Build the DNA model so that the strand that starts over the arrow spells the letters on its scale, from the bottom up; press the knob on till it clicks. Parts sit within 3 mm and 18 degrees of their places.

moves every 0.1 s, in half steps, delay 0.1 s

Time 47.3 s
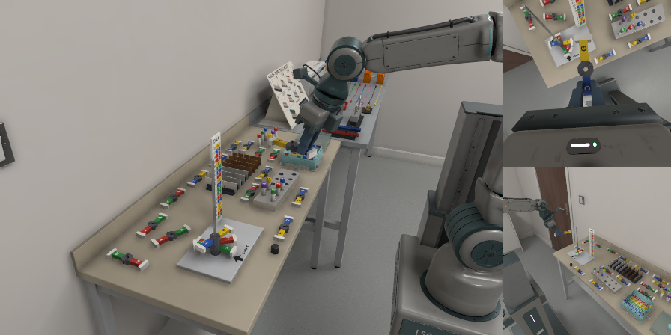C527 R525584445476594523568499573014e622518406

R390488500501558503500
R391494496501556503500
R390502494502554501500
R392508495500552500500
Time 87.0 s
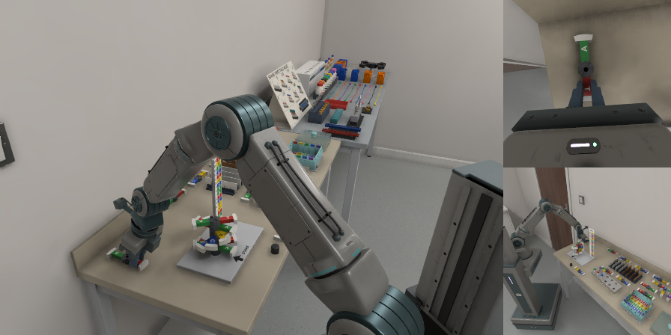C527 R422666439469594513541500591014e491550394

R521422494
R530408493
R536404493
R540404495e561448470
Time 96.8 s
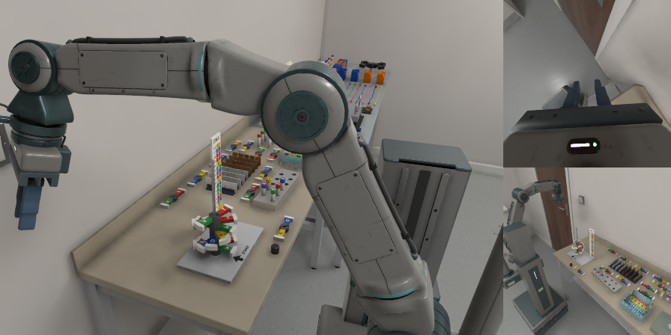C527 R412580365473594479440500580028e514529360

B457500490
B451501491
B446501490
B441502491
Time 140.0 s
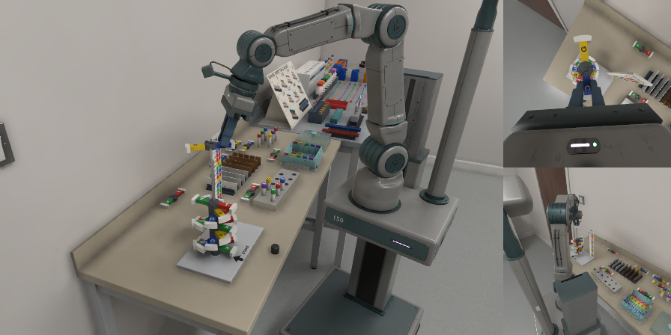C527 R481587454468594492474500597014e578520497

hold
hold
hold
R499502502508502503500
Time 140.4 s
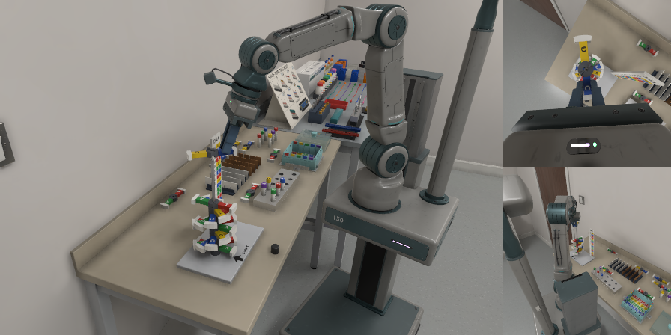C527 R482589452468594491474500596014e578520496

R500508500515504505500
R503514499513502505500
R502522501508500503500
R499534502
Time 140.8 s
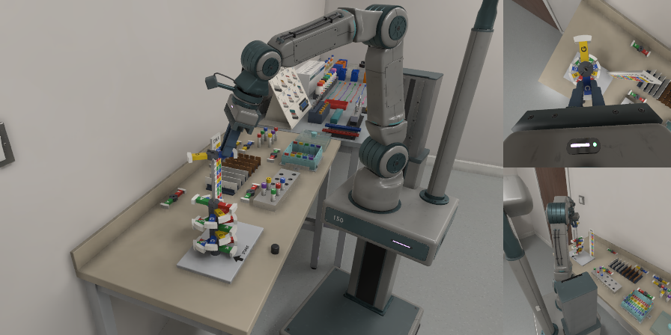C527 R482591452465594499475492597014e578520495

R500548500
R500574500
R500594500e470508496
R500602500
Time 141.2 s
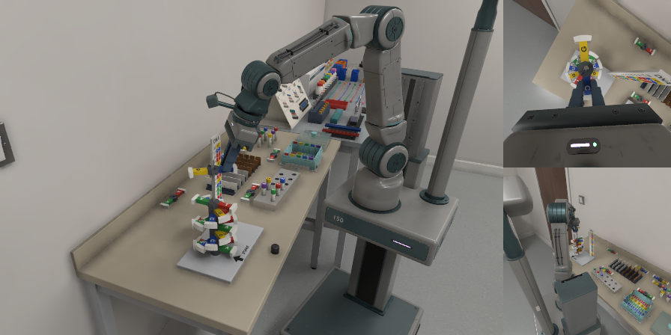C527 R482603452465594500475491596014e576521494

R502594501
R502566501
R500538500
R502516501
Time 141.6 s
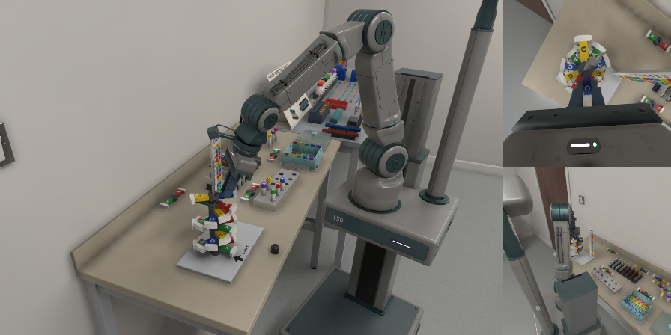C527 R482620452465594500475491596014e569523492

R500504500
hold
hold
R500500500500500500514
hold
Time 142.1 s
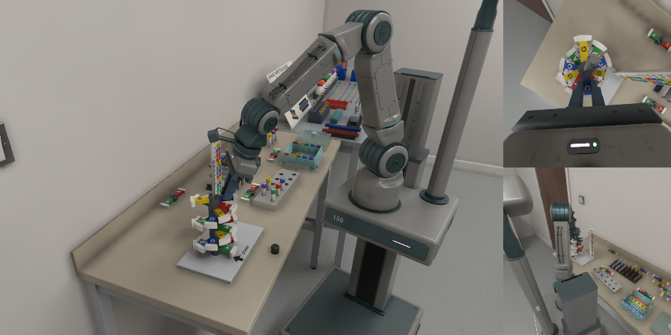C527 R482621452465594500475491596014e568523492

hold
hold
R504492501
R508476501
R514468509
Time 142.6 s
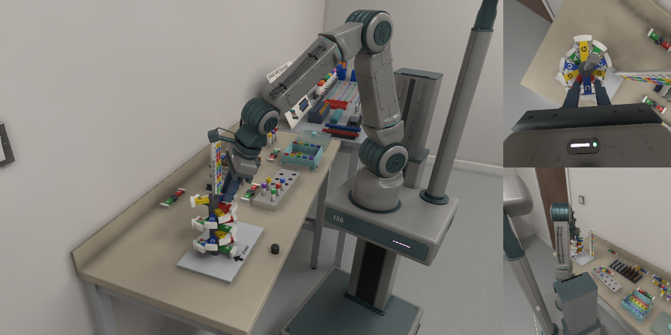C527 R482621452465594500475491596028e569523492

R519472525
R522484552
R527496581
R528508598
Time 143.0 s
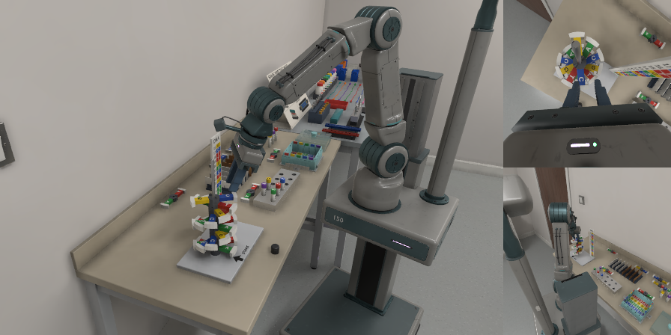C527 R486616458465594500475491596028e575521495

R528516605
R527520607
R527520607
R527520607
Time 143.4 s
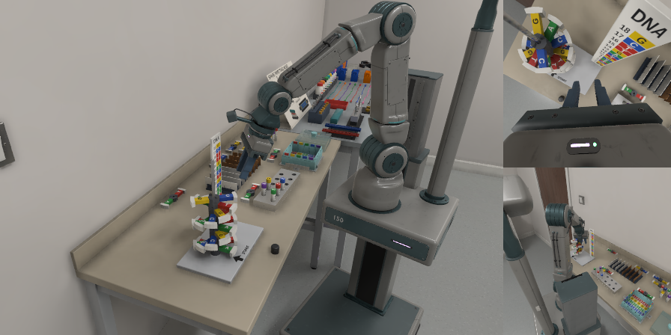C527 R492618479465594499475491596028e585518501

R525522606
R523522605
R523522605
R525524606
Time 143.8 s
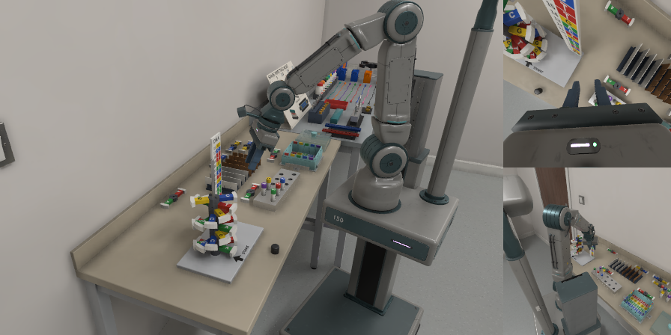C527 R498623501465594499475492597028e590518504

R526524604
R526524604
R523524605
R523526605
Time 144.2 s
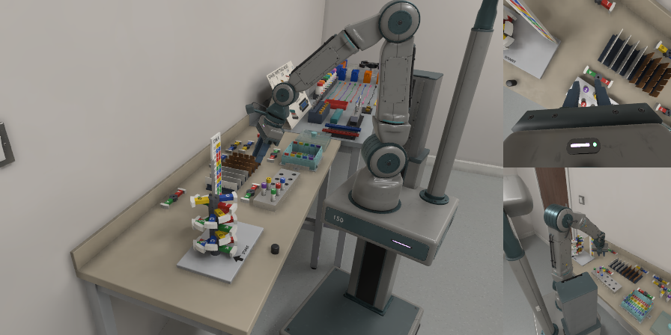C527 R503628523465594499476492597028e590518507

R523526605
R523526599503494499500
R519524591503486499500
R519522587502476501500
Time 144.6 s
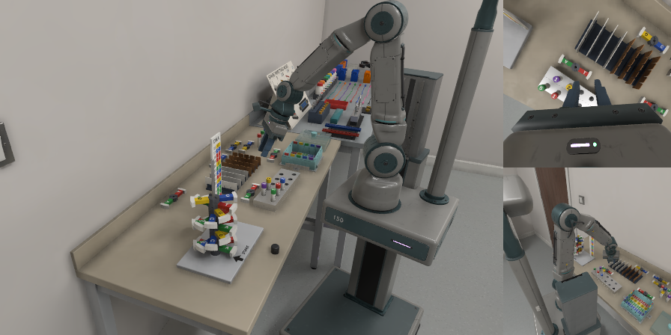C527 R508633545465594499474492596028e583519511

R521522587502468501500
R521524592502462501500
R522528596502458501500e453526570
R522528601502456501500
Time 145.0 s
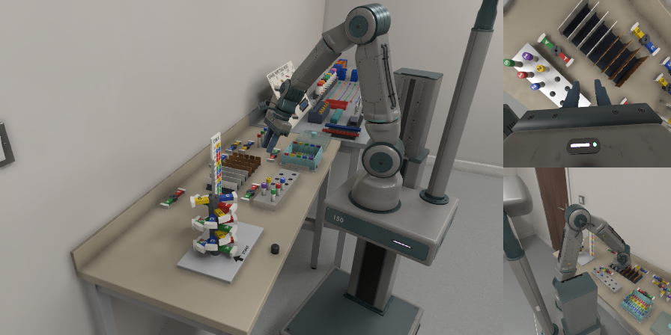C527 R513638563466594492455491589028e573522520

R526528602502454501500
R525530600502454501500
R524530601501454503500
R524530601501456503500
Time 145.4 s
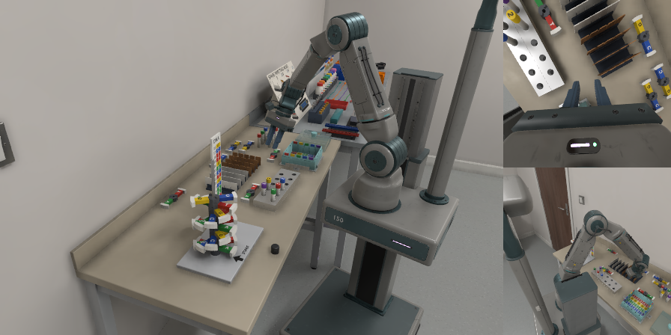C527 R518644585469593482428490569028e565530537

R525532600502458501500
R524534597502460501500
R522536596501464503500
R517534580501472503500
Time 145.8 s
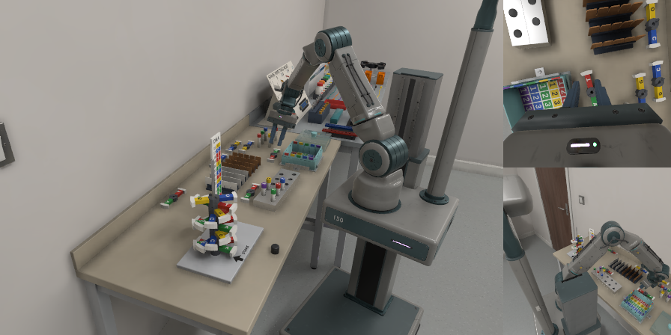C527 R523651606475593473411489543028e560542556

R511530554502484501500
R505520527502492501500
R503508510
hold
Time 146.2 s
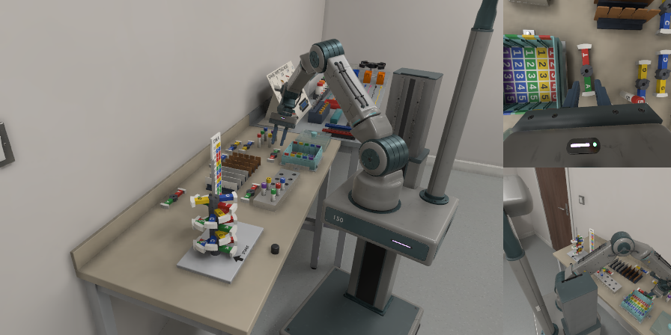C527 R526657618478593470405488530028e559552567

hold
hold
R497512501
R496524501
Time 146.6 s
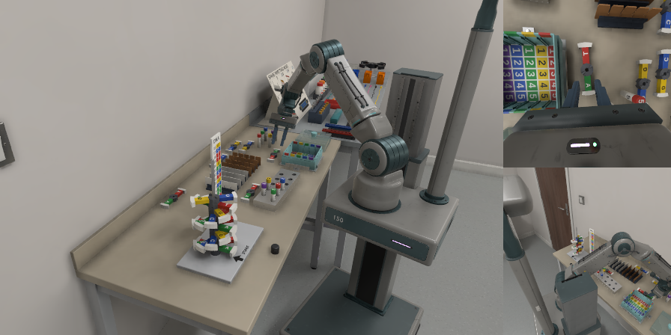C527 R526657619478593470405487530028e559552567

R496538501
R496544501
R496536501
R497520501
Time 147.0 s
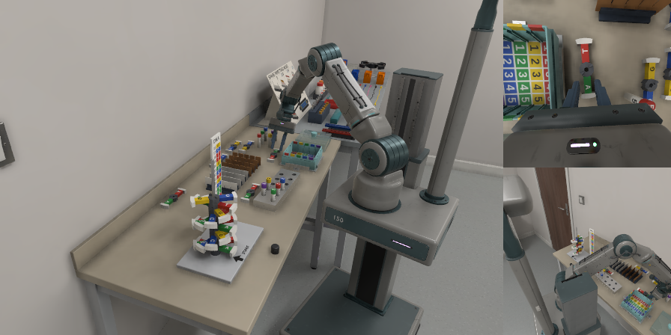C527 R525664619478593470405487530028e558556570

R500508500
hold
hold
R500500500500500500472
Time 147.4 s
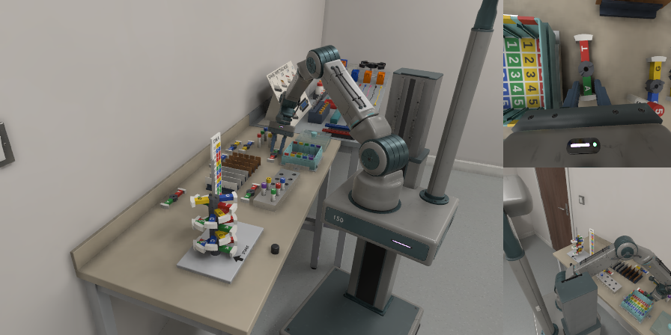C527 R525667619478593471405487530028e557557571

hold
hold
hold
R501494498
R503478499
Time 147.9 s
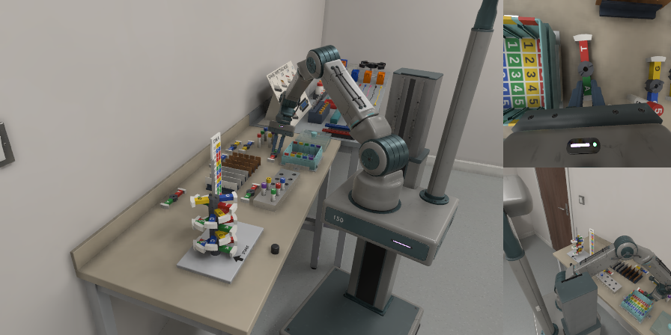C527 R525667619478593470405487530014e557557570

R504450489500502500500
R505422472499504497500
R506408451499504497500
R504410434499506497500
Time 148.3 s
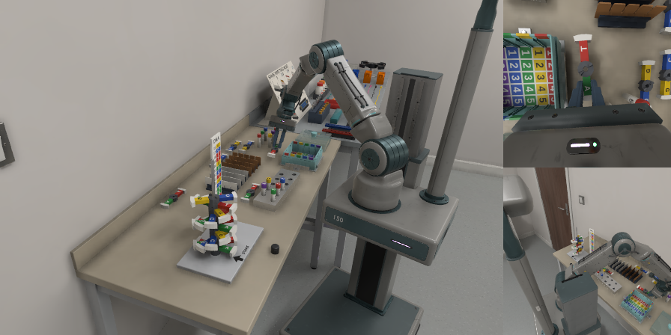C527 R525657616478593471406488531014e559551566

R499418422499510497500
R495424416497512497500
R494428413498510495500
R491432408498510495500
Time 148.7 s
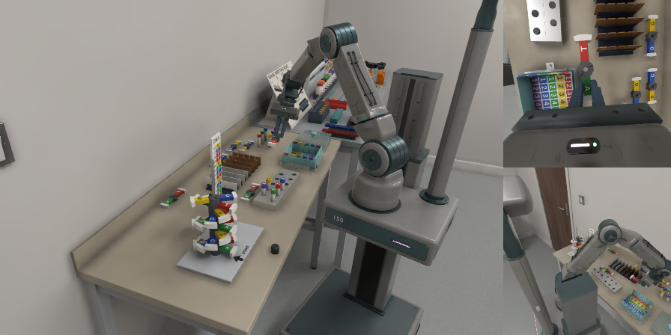C527 R525639601478593472408490537014e564536549

R488436405497512497500
R488438405497512497500
R486442404497512497500
R483444403497512497500
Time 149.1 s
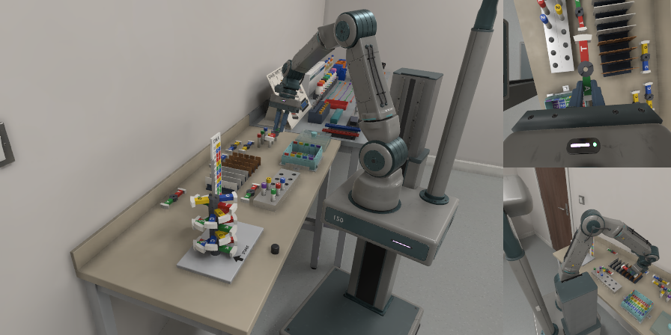C527 R523626581478594472411493545014e572525532

R481448401498512495500
R479450400498512495500
R478452399497512497500
R478452399497512497500
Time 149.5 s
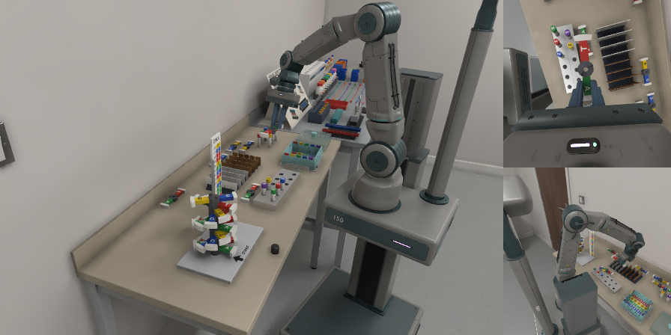C527 R519615560479594473415496553014e583520517

R476454399497510497500
R474458398497510497500
R471460399496510499500
R469462399496508499500
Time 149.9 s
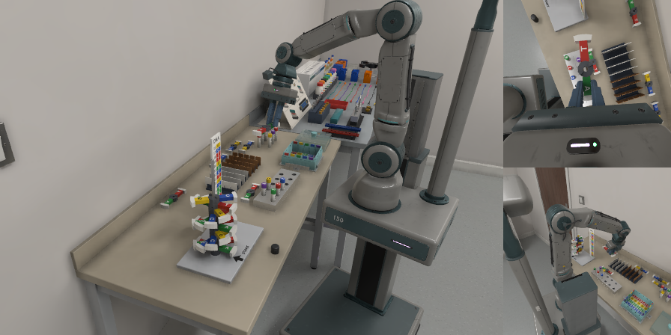C527 R514605539479594474420499560014e593518508

R468464396498506499500
R466466395
R466466397
R463470398
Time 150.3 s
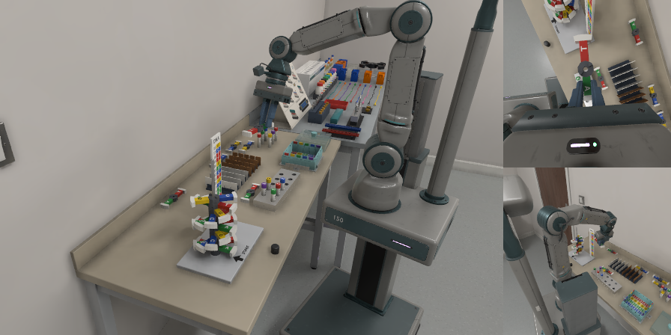C527 R507598517479594474423500563014e599517504

R461474398
R459474397
R457476397
R457480398
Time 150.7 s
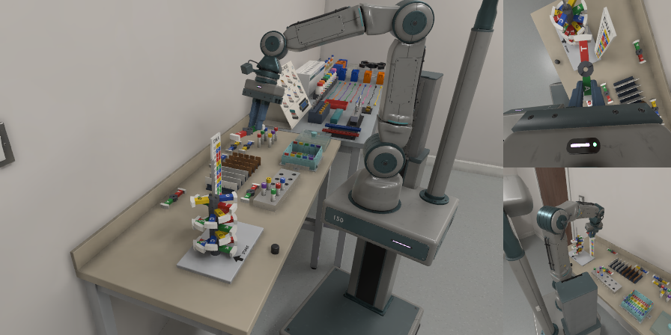C527 R499592496479594474423500563014e597517504

R455484398
R453486397
R450490398
R449498402
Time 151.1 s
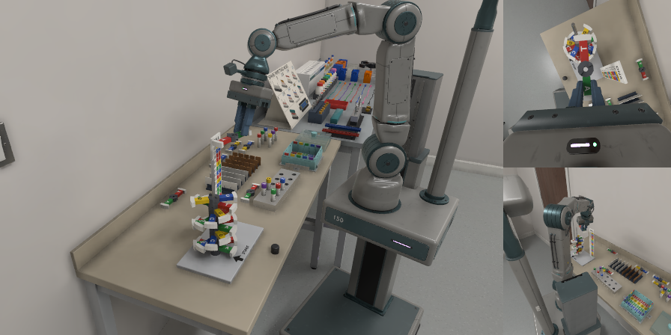C527 R489588474479594474423500563014e587518503

R456504419
R468510445
R483510471
R493506489
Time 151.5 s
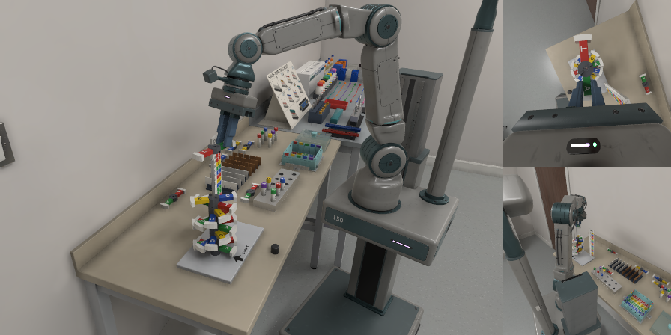C527 R480588457479594474423500563014e575520501

hold
hold
hold
hold
R502506501503500503500
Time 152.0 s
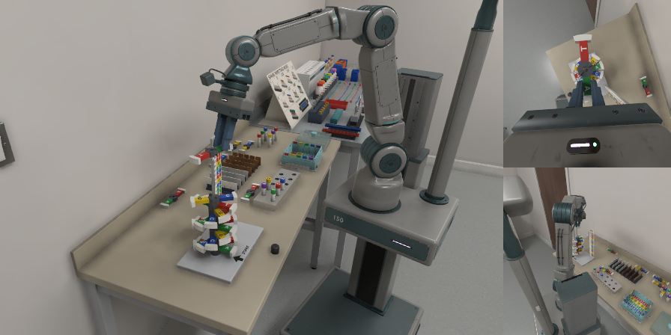C527 R479589456479594474423500563014e573521500

R501512503508500509500
R502516501
R502518501503502503500
R499530502
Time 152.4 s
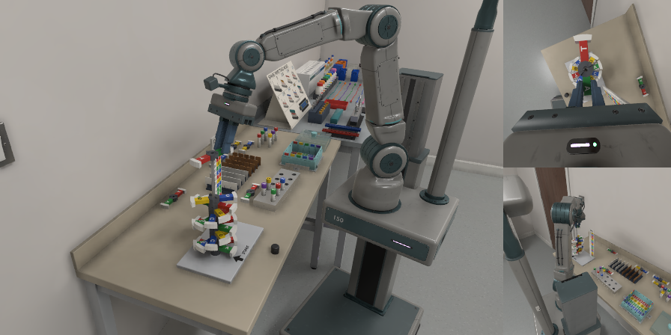C527 R479592456475594477423495563014e575520500

R498542499
R500566500e481504506
R500586500
R499592502
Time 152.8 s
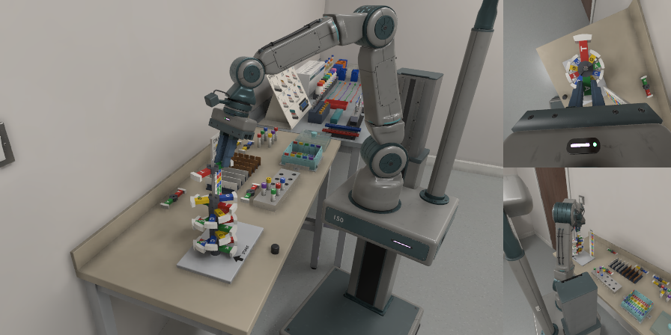C527 R479603456475594478423494564014e573521500

R500580500
R500556500
R500532500
R500512500
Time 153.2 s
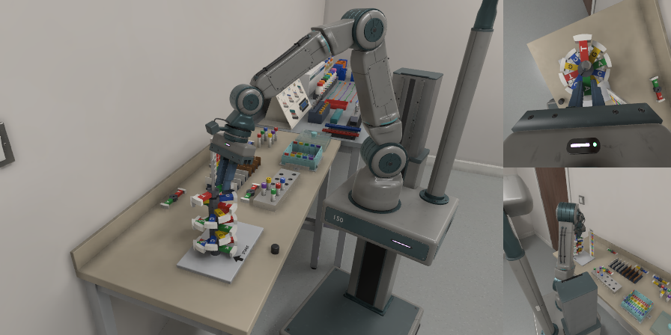C527 R479618456475594478423494564014e567523500

hold
hold
R500500500500500500514
hold
hold
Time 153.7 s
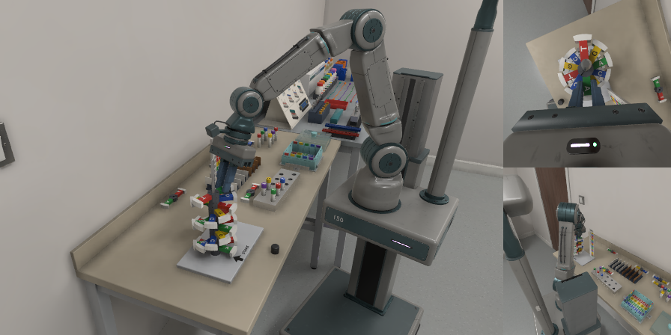C527 R479619456475594478423494564025e566523500

hold
R503492503
R506478506
R514466515
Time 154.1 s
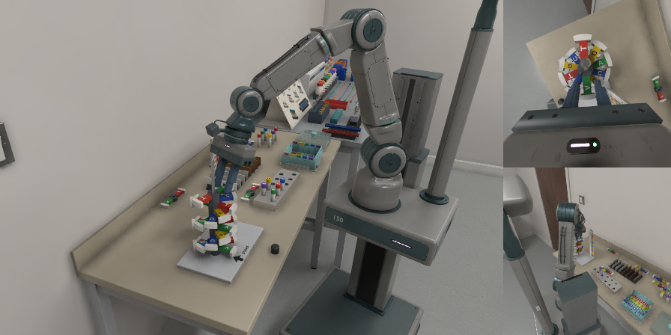C527 R480618457475594478423495564028e566523500

R521464531
R528472554500508500500
R537482578498520499500
R541490597498534499500
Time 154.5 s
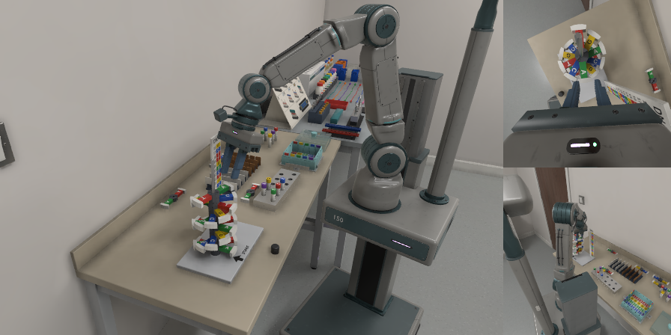C527 R485611465474594478426494567028e575520502

R538496604499542497500
R533502607499546497500
R528506609497548497500
R526510610497550497500
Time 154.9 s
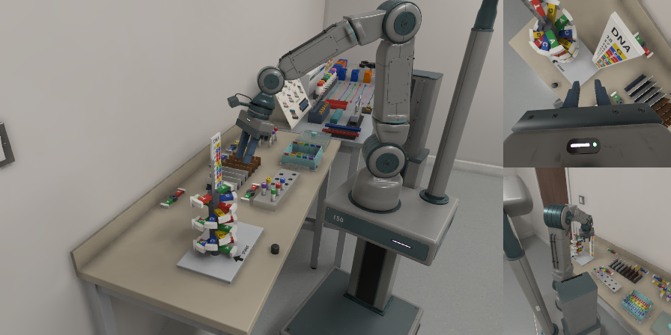C527 R493611487469594486450497586028e588518503

R521512611499552497500
R517514611498554499500
R515516611498554499500
R512518612498556499500
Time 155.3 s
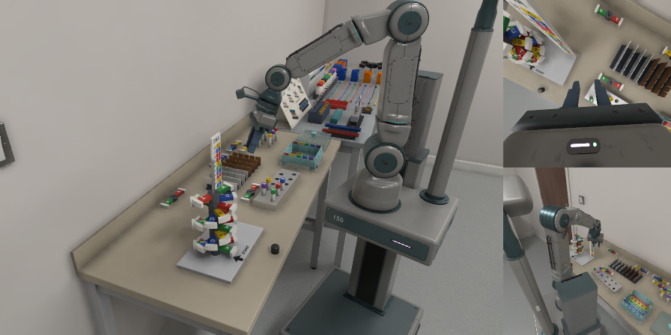C527 R497613510466594496486499599028e594517504

R508522611498556499500
R505524609497558501500
R501526608497558501500
R499526608497558501500
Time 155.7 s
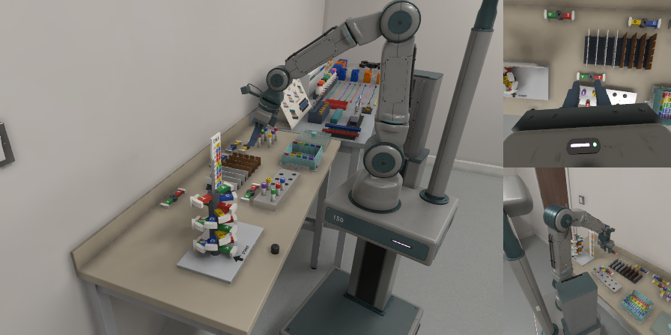C527 R499618533467594508528502596028e591518506

R495526606497556501500
R493528606497556501500
R489530606497558501500
R487534606499558504500e438518540
